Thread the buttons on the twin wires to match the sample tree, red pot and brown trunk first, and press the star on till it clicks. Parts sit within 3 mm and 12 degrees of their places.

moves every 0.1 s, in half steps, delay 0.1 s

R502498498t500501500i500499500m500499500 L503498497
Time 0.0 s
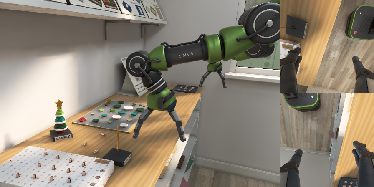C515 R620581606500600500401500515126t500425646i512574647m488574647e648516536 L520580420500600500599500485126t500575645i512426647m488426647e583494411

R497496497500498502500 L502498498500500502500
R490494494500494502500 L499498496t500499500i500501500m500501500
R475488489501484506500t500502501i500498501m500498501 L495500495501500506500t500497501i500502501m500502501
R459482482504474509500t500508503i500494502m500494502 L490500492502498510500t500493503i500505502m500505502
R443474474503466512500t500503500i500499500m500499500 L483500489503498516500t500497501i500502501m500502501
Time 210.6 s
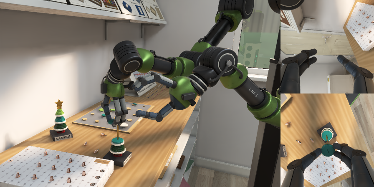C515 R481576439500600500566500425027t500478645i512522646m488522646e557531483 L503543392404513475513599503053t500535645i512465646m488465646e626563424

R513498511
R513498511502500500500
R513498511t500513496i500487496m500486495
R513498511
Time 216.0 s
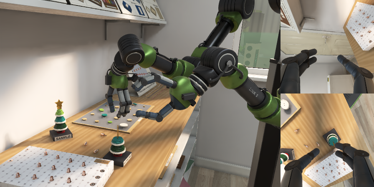C515 R483571451499600500563500422039t500471645i512528646m488528646e560538490 L503543392404513475513599503053t500535645i512465646m488465646e626563424

R470538629500518500500t500501500i500499500m500499500
R470544629500518500500t500503500i500498500m500498500
R470546629500520500500t500499500i500500501
R470548629500520500500
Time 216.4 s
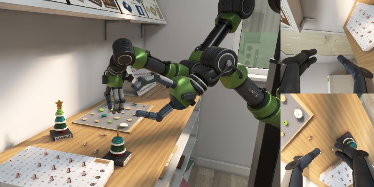C515 R478577472500600500554500416037t500473645i512526646m488527646e559543500 L503543392404513475513599503053t500535645i512465646m488465646e626563424

R470548627500518500500
R472548629500518500500m500500501
R472546629500518502500i500499499m500501500
R470546629500518502500t500503500i500496499m500498500
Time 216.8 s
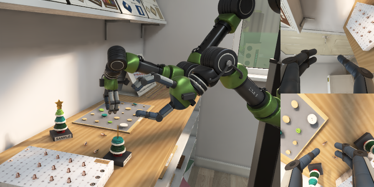C515 R472585492500600499545499411037t500472645i512527647m488526646e559546509 L503543392404513475513599503053t500535645i512465646m488465646e626563424

R470548627502518502500t500501500i500499499m500499500
R470548627502520500500t500502500i500497500m500498500
R470548627500520500500t500500501i500501500m500499500
R470546627500520500500
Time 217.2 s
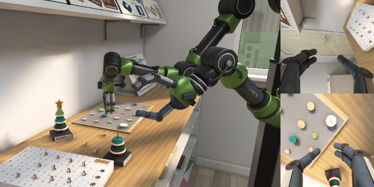C515 R467592513500600500536500407034t500474645i512524646m488525646e557546517 L503543392404513475513599503053t500535645i512465646m488465646e626563424

R472546627500518502500
R473542618500516502500
R478538604500514502500
R482528580502512502500t500500499
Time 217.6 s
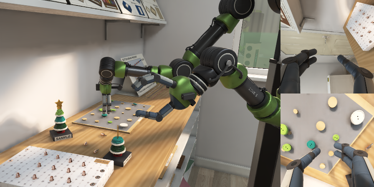C515 R462600533500600499526499403035t500474646i512525646m488525646e553544525 L503543392404513475513599503053t500535645i512465646m488465646e626563424

R488518555502508500500i500499500
R494510533
hold
hold
